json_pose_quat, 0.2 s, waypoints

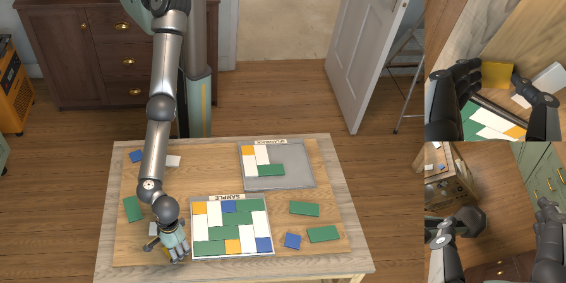R 317 -376 1332, 40 46 -80, 74 -67 -1, 126, tips 0 -75 145, 23 74 147, 0 74 147, -23 74 147. L 386 744 870, 0 1 -100, 11 -99 -1, 47, tips 0 35 145, 23 -30 147, 0 -30 146, -23 -30 147. Base. Camera 597 1315 2063, -36 -56 -75, -84 54 0
{"right": {"position": [0.317, -0.376, 1.332], "rotation": [0.134, -0.866, -0.385, -0.289], "gripper": 0.126, "thumb": [0.000, -0.075, 0.145], "index": [0.023, 0.074, 0.147], "middle": [0.000, 0.074, 0.147], "ring": [-0.023, 0.074, 0.147]}, "left": {"position": [0.386, 0.744, 0.870], "rotation": [0.005, -0.998, -0.056, 0.001], "gripper": 0.047, "thumb": [0.000, 0.035, 0.145], "index": [0.023, -0.030, 0.147], "middle": [0.000, -0.030, 0.146], "ring": [-0.023, -0.030, 0.147]}, "base": [0.000, 0.000, 0.000]}

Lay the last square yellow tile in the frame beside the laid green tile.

{"right": {"position": [0.317, -0.375, 1.332]}, "left": {"position": [0.385, 0.745, 0.872], "rotation": [0.008, -0.998, -0.056, 0.001], "gripper": 0.031, "thumb": [0.000, 0.022, 0.142], "index": [0.023, -0.024, 0.146], "middle": [0.000, -0.024, 0.146], "ring": [-0.023, -0.024, 0.146]}}
